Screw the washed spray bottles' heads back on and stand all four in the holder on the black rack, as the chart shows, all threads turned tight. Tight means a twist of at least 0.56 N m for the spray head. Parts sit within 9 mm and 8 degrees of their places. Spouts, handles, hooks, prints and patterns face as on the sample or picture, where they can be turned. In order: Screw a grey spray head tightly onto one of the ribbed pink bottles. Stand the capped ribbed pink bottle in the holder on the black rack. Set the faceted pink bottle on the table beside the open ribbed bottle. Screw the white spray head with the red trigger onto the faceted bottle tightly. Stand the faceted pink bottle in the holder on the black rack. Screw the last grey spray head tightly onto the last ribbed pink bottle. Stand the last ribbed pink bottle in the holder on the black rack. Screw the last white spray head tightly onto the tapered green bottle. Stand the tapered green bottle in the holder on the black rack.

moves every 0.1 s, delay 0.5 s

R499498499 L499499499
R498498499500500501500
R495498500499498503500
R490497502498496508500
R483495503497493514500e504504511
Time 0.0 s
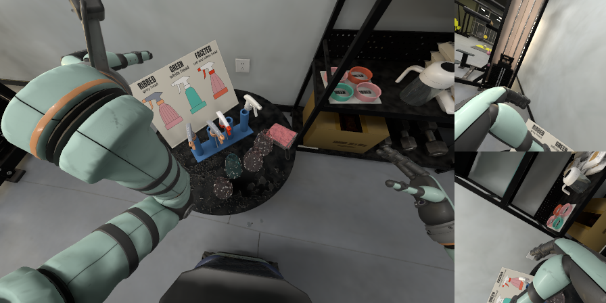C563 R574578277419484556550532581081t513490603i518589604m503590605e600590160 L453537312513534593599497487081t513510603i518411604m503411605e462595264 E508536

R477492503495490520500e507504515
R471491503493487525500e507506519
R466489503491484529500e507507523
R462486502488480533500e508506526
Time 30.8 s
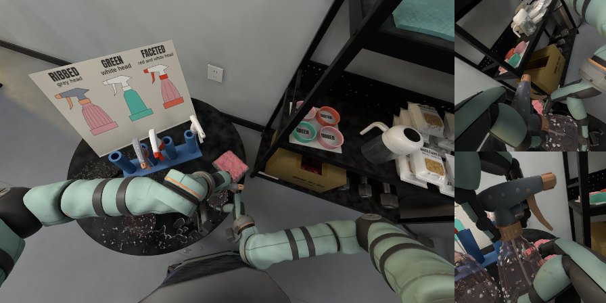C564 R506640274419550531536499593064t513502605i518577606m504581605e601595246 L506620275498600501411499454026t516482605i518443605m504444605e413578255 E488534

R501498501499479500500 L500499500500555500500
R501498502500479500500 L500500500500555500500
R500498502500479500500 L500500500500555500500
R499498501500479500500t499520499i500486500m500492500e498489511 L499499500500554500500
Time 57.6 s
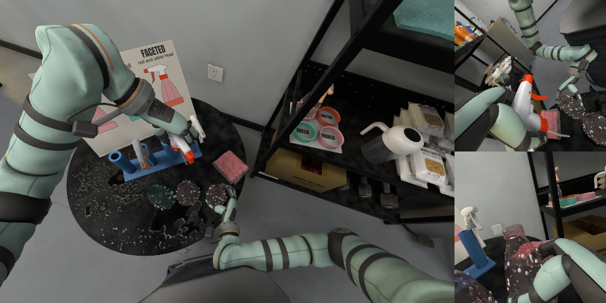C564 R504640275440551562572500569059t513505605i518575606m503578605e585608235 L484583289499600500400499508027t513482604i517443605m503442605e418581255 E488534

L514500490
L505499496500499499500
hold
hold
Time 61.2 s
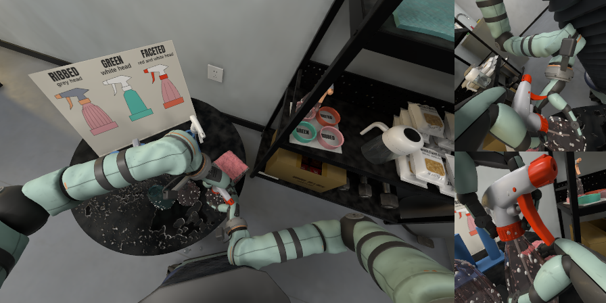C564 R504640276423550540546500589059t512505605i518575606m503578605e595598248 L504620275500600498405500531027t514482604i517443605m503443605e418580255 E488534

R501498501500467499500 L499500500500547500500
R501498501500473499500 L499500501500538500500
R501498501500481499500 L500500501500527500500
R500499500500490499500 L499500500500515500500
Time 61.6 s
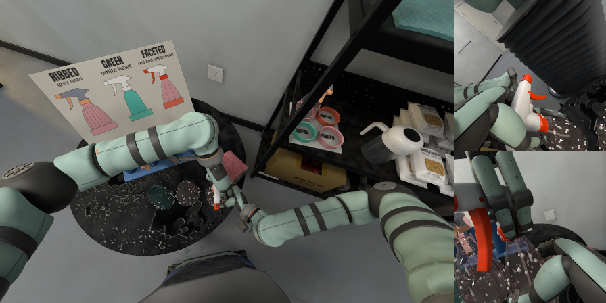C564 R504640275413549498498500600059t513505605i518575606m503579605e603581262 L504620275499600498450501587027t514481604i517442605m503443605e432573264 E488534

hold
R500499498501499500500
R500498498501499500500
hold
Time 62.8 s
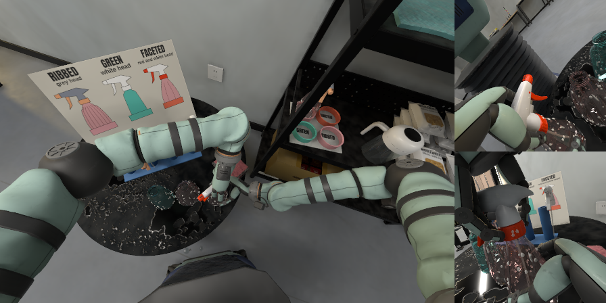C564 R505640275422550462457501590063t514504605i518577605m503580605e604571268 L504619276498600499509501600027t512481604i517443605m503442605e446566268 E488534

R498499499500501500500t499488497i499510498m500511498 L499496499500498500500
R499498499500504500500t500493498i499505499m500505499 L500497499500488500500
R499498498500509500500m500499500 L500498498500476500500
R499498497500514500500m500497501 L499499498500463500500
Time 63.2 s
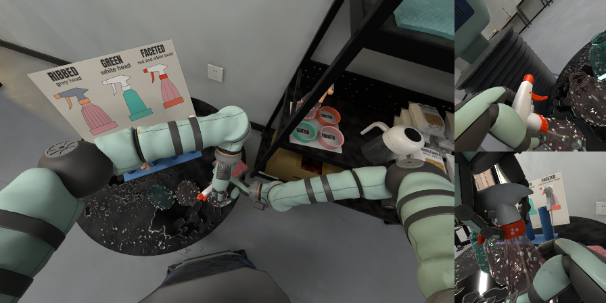C564 R505640275422550462456500590070t514500605i518581605m503583605e605571268 L504619276498600499510501600027t512482604i517443605m503442605e446566268 E488534

R499498497500518500500 L499499499501452500500e463521486
R499499497500520500500t500501500 L499499498501447500500
R499499497501521500500 L499499498500446500500
R499499497501521500500 L500498499500446499500
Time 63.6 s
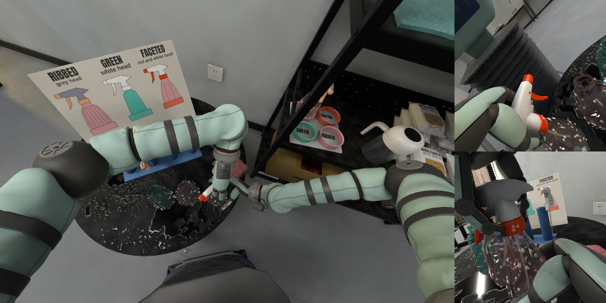C564 R505640275420550468463500593081t513489603i517589604m503592604e605573267 L504618275498600499490501600027t512482604i517443605m503442605e442567268 E488534

R499499497500520500500 L500498499500446499500
R499499497500520500500 L500499498500447499500e474516477
R499499497500521500500 L500499498500447500500
R499498498500521500500e485525483 L500498498501446500500e495522478
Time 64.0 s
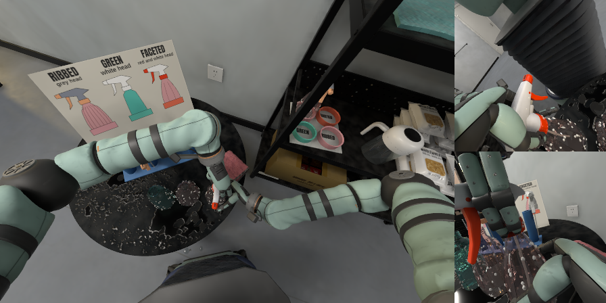C564 R505640275414550493492500600081t513489603i517590604m503590605e605579262 L504618275498600498423500564027t512482604i517443605m503442605e424575261 E488534

R498498498501521500500 L501498499501446500500
R498499497501520500500 L501499499501446500500
R498499498500520500500 L501499499501446500500e533535478
R498499498500521500500 L501498500501446500500
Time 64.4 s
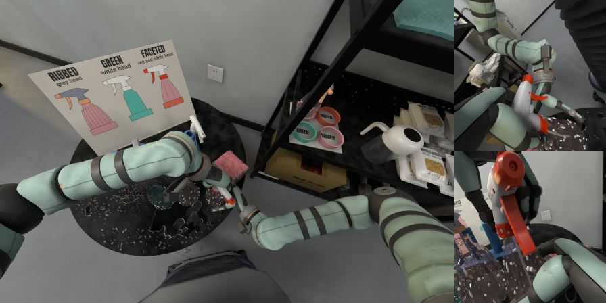C564 R505640275416550519523501597081t513489603i517590604m503590605e602589254 L505618275500600498401500487027t512482604i517443605m503442605e413581252 E488534

R498499498500520500500 L501497500502447501500t501474492m501511496
R499498498500516500500 L501497499502457501500
R499498499501511500500t500509502i500497501m500497500 L501499498501469501500
R499499500501506500500t500515502i500492501m500492500 L500501499501483501500
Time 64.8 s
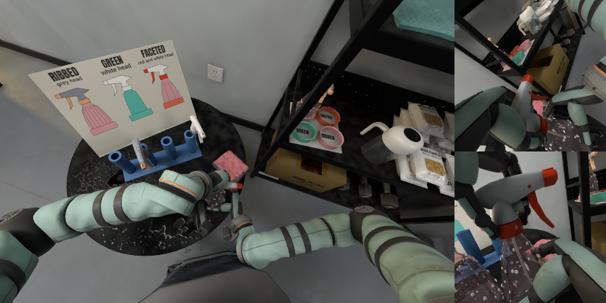C564 R504640275426550544551500586081t513489603i517590604m503590605e594600245 L505619275502600498442500419027t512481604i517443605m503442605e420595242 E488534

Rt500517501i500489501m500488500 L500502499
R499498499t500513500i500489500m500487500 L500501499
R499498499500500500500t500499500i500488500m500499500
R500498499t500507500i500498500m500498500 L500499499
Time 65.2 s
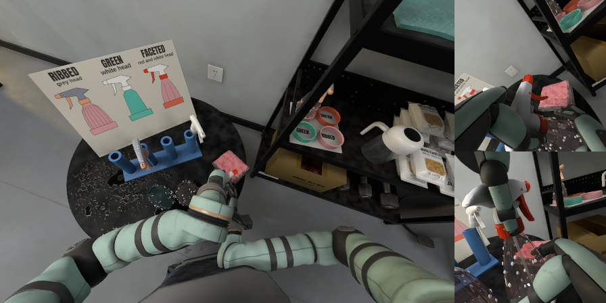C564 R504640275439550561571500571081t513491603i517589604m503589605e586608235 L505618276502600500503500400027t511482604i517443605m503442605e442608228 E488534

Rt500520499i500493501m501495500
Rt501531497i500487501m501491500 Lt503473491m500510496
R500498499500499500500t502530496i500483500m500489500 L500499500500502500500
R500498499500496500500t502530496i500481500m500487500 L500498499500512500500e482492515
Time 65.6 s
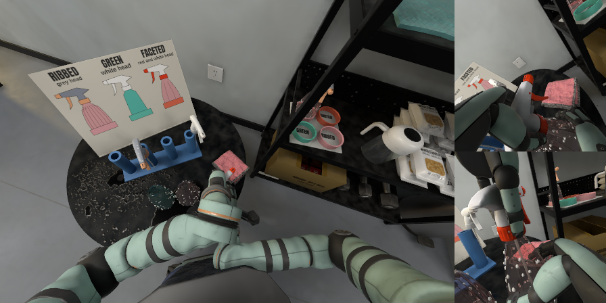C564 R504640275440550562572500569065t513502604i517578605m503582605e585608234 L505619276502600501508501400027t511482604i517443605m504443605e443608227 E488534

R500498500500491500500 L500498499500524500500
R501498500500485500500e517484525 L499499499500538500500
R502498500500481500500i499482500 L499499499499549500500
R502498501501480500500 L498499499499553500500
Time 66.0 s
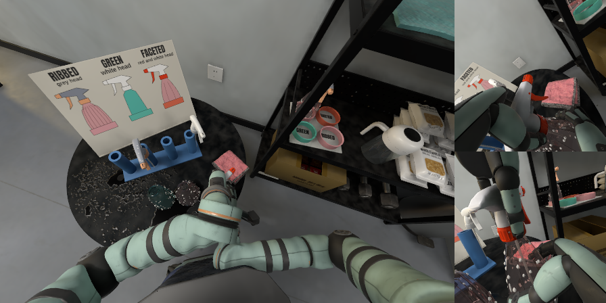C564 R504640275440550562572500570063t513505604i518578605m503582605e585608235 L505620276502600501507501400027t512482604i517443605m503443605e443608227 E488534

R502498501500480500500 L498499499499554499500
R502498501500479500500 L498499499499555499500
R503498501500479500500 L498499500500555499500
R503498501500479500500 L499499500500554499500
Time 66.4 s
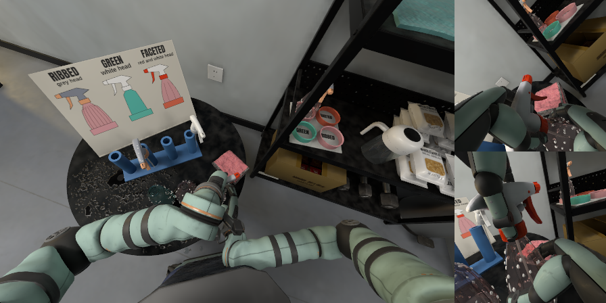C564 R504640275428550548556501583063t513504605i518577605m503582605e592602243 L505620275501600500454500411027t513482604i517443605m503443605e424597241 E488534

R502498501500479500500 L499499501499554500500e512480521
R501498502500479500500 L498499501499554500500
R501498502500479500500 L499499501499555499500
R501497501500479500500e504477518 L500499500499555499500
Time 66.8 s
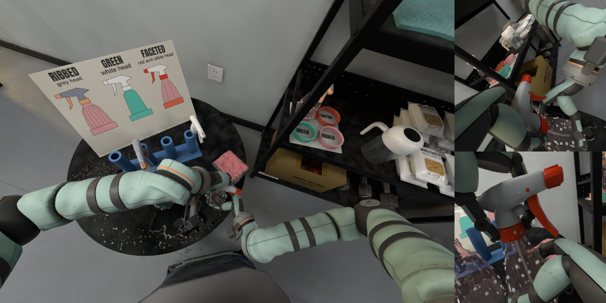C564 R504640275418550527532500595063t513504605i518577605m503582605e598594251 L505620275500600499407500464026t513482604i517443605m503443605e413584249 E488534

R501497501500479500500 L500499500500555500500
R501497501501479500500 L499499500500554500500
R501498501501480500500t499523497i500486500m501490500 L499499500500553500500t499473491
R500498501500484500500t499508500i500495500m501497500 L500499500500544500500
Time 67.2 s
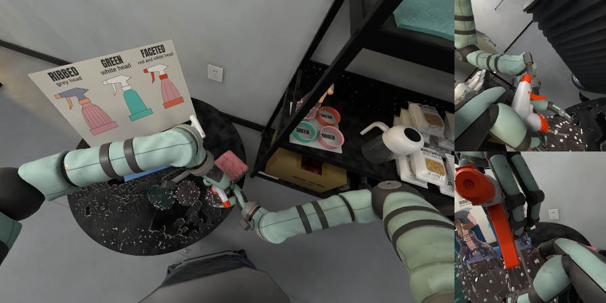C564 R504640275413550501501500600063t514504605i518577605m503582605e603583260 L504620275499600498410500543026t514482604i517443605m503443605e417574259 E488534

R500498500500489500500t500499500i500501500m500501500 L500498500500531501500
R499498500501494500500t500499500m500501500 L499498500501516501500
Rt499499500i500501500m500502500 L499497500501505500500
Rt499498500i500501500m500502500 L499496499500501500500
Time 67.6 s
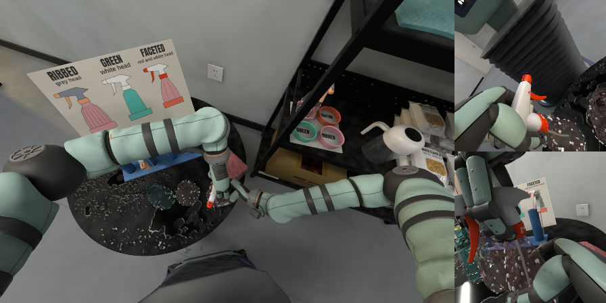C564 R505640275418550471467500594063t515504605i517578605m502582605e605573266 L504620275499600499480501598026t514482604i517443605m503443605e439566268 E488534

Rt498493499i500505500m500506500
Rt498486498i501511498m501510498 L500496499
L500496499500498500500
R499498498500504500500t499493499i500504499m501504499 L499497499500489500500
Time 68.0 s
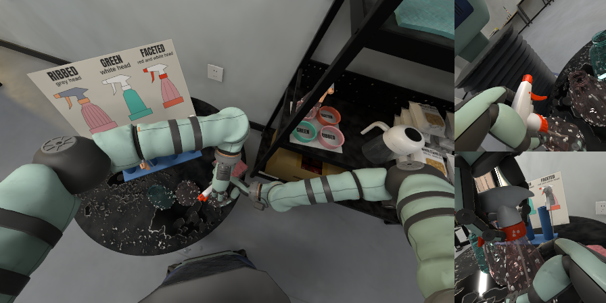C564 R505640275422550463457500590067t515502605i517580605m502584605e605572267 L504620276498600500509501600026t513482604i517443605m503443605e446564269 E488534

R499497498500509500500t500499500m500499501 L499498499500477500500
R499497498500514500500i500499501m500497502 L499498498501462500500
R499498497500518500500t500501500 L499498498501451500500
R499499496500520500500 L499499499500447499500
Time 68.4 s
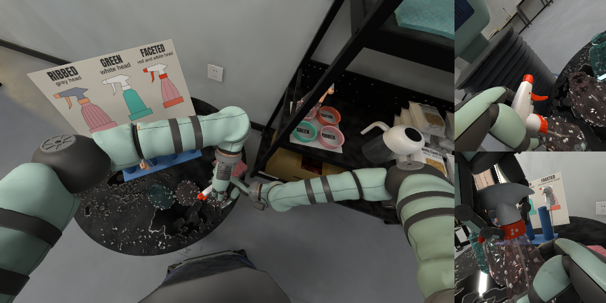C564 R505640275422550463457500590081t513490603i518590604m503593604e605572267 L504619275498600499508501600027t511482604i517443605m503442605e446563269 E488534

R499499496500521500500 L500499499500446499500
R499499497501521500500 L500498499500446499500
R499499497501521500500e491521488 L499498499500446500500
R499499497500520500500 L499499498501446500500t504474492m501511496e472511480
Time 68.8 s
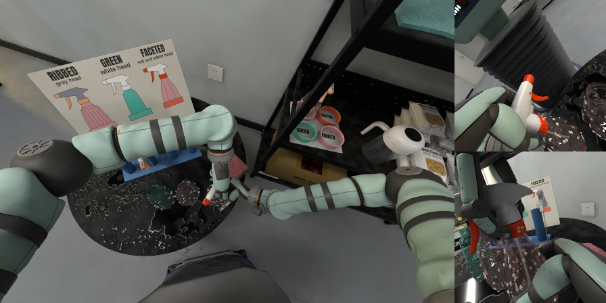C564 R505639275416550479476500597081t513489603i518590604m503591605e606575264 L504619275498600499456500590027t511482604i517443605m503442605e433567267 E488534

R499498497500520500500 L500499498501446499500
R499498498500521500500 L501498498501446499500
R498499498500521500500 L501498498501446500500e505530481
R498499498501521500500 L502498499501446500500
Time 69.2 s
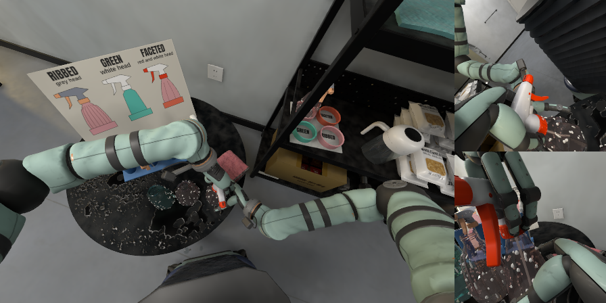C564 R505640275414550506508500600081t513489603i518589604m503591605e604584258 L504619275499600498404499528027t510482604i517443605m503442605e416572259 E488534

R498498498501520500500 L501498500501446499500
R498498498500520500500 L501497500501445500500
R498499498500520500500 L501497499501447501500t504473491
R499499498500516500500 L501497500502457501500
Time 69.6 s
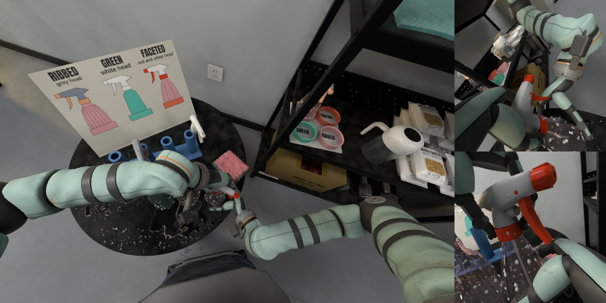C564 R504640275420550532538501593081t513489603i518588604m503591605e598595250 L505619275500600498414499449027t511482604i517443605m503442605e412581251 E488534

R499498499501512500500t500509502i500497501m500496500 L500499499502469501500
R499498499501506500500t500514502i500491501m500491500 L500501499501483501500
Rt500517501i500488500m500488500 L500502499
R499498500500500500500t500513500i500490500m500488500 L500501499
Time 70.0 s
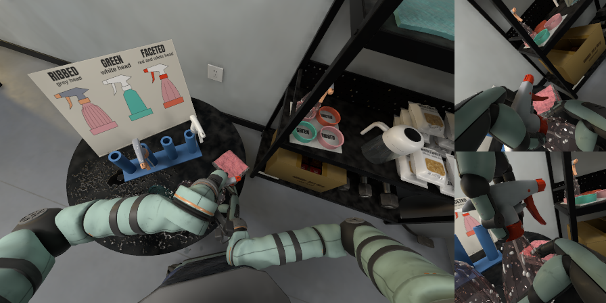C564 R504640275434550555564501577081t513489603i518588604m503591605e589605238 L505619275502600499478499402027t511482604i517443605m503442605e429598242 E488534

Rt499500500i500501500m500499500
Rt501510501i500497501m501498500
R500498499t502522499i500489501m501494500
Rt503533496i500481500m500489500 Lt505469488i500520492m501512495
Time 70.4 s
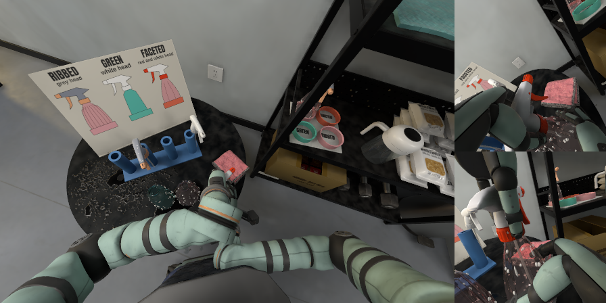C564 R504640275440550562572500569068t513501605i518579606m503583605e585609234 L505620276501600501508500400027t512482604i517443605m503442605e440605233 E488534

Rt503539492i499475499m500485499 L500499499t506463484i499524490m501514494
R500498500500499500500t503539492i499475499m500485499 L500499499500501500500t506462483i499525490
R500498500500493500500t504541489i499472496m500482498 L500499499500509500500m500514494
R501499501500486500500e517485524 L500499499500519500500i504525490
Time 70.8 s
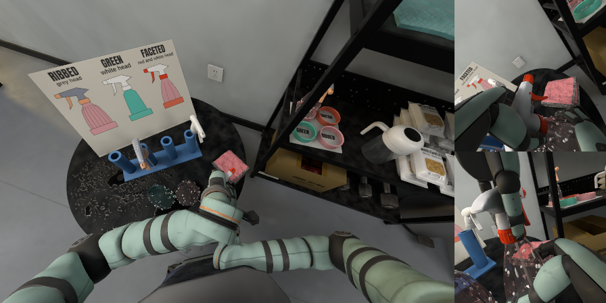C564 R504640275440550562572500569064t512503605i518578606m503582605e585609234 L505620276501600501508501400027t512482604i517443605m503442605e440605233 E488534

R502499502500477500500 L499499499500530500500t501461483
R502499502500470500500 L499499499500539500500
R502499502500468500500 L499500499499543500500
R503498502500467500500 L499500499499544499500t498462483m501511496
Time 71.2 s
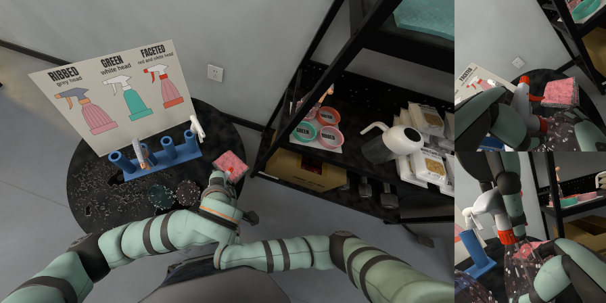C564 R504640275437550559569500573059t512506605i518576606m503580605e587607236 L505620276501600501501501400026t515482604i512443605m503444604e437604235 E488534

R503498502499466500500e518457537 L499499499499545499500
R502498502499466500500 L499499499500544499500
R501497503500467500500 L499499500500544499500
R501497503500468500500 L499499500500543499500
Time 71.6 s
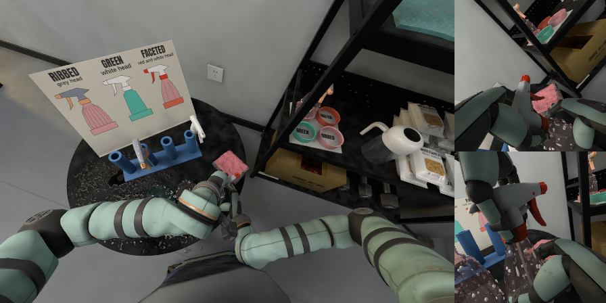C564 R504640275419550530535499594058t513506605i518575606m503578605e599595251 L505620276501600500450500413025t517482604i517444605m503445604e420590247 E488534

R501498502499473499500 L500499500500535498500t494462483
R501498501499479499500 L500499500500526499500
R500497499499487499500t500542488i500476497m502488500 L500499499501516500500t486462483
Rt496542489i501476498m502490501
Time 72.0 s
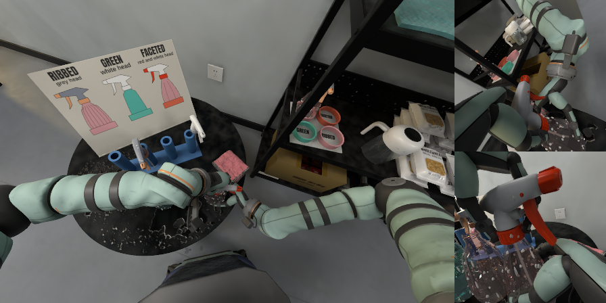C564 R504640275414550488486499599058t513506605i517574606m503578605e605578263 L505620275500600498407499463025t519482604i517444605m503446604e411575255 E488534

R498496497 Lt482462482
R497496497499492500500t493542488
hold
hold
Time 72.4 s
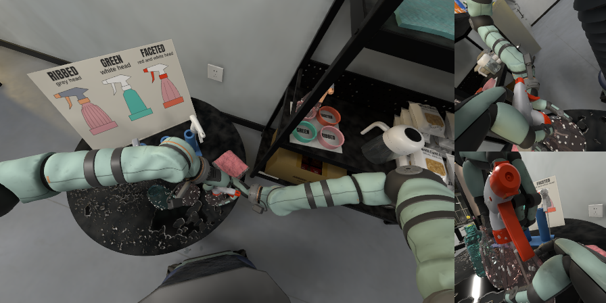C564 R505640275420551468462498592056t520505605i516573605m502575603e606574265 L505620276501600496400501496023t527481604i515443605m503448603e411569259 E488534

Rt493541488m502490501 L499499496503501501500t488467487i502521492m501506497
L499499496503492501500t495490498i501507498m501502499
Rt493541488i500476498m502489501 L499499496502483501500t500501500i500499500m500499500
L500499497502475501500t500502500
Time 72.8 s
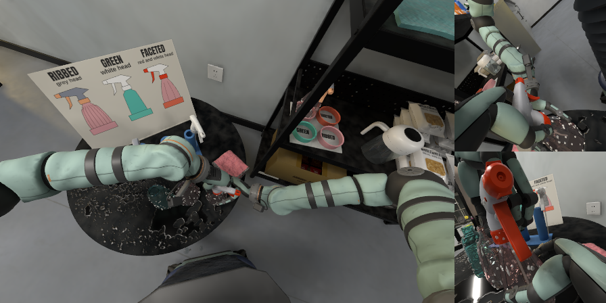C564 R506640276419549468464501593057t519505605i517574605m503575603e606574265 L505620276501600496400501495023t526481604i515443605m502447604e411569259 E488534

Rt494540488m501486499 L501500498502471501500t500502500i500499500m500499500
L501499498501469500500t500502500i500499500m500498500
L500498499501474500500t498505500i500495500m500494500
Rt499538490i499473497m500483499 L500497500501481500500t493508500i501487500m500486501
